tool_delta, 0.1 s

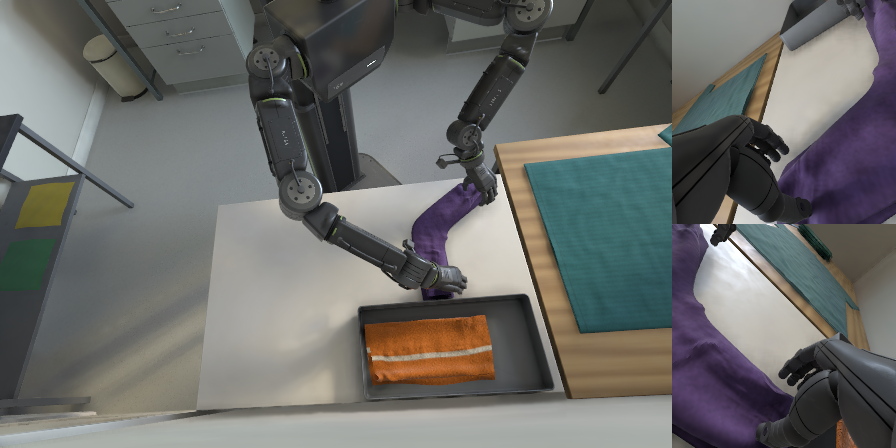R 160 934 253, 0 100 -1, 100 0 6, 50, tips 12 8 105, 18 70 105, 4 71 105, -11 71 103, -23 73 92. L 279 934 505, 0 100 0, -61 0 79, 50, tips 12 -8 105, 18 -71 105, 3 -71 105, -11 -71 102, -24 -73 92. Base. Camera 959, -12 90 42, 99 13 0

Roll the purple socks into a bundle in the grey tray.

R499502500t500499500i500501500m500500500r500500500l500500499 L499498500500500500499t500501499i500500500m500500500r500500500l500500500 B500500500
